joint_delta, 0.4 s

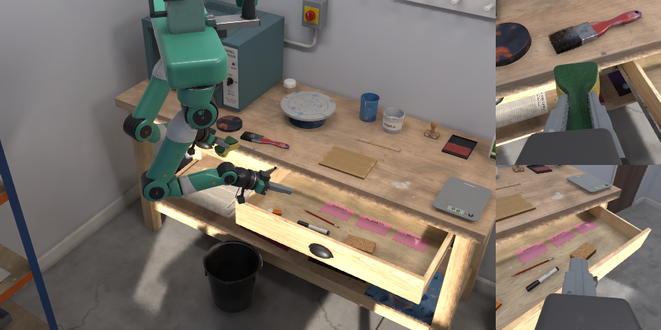R joints -1 -38 136 0 -36 1, 293 -195 1036, 88 1 -47, 1 -100 0, 0. L joints 32 -51 124 4 -25 -4, 158 289 932, 65 37 -67, 50 -87 1, 25. Torso joints 416. Base. Camera -201 -1719 2316, 18 79 -59, 97 -23 -1

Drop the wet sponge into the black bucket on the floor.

R500500500500500500501 L499500501498499502496 T457 B500500500
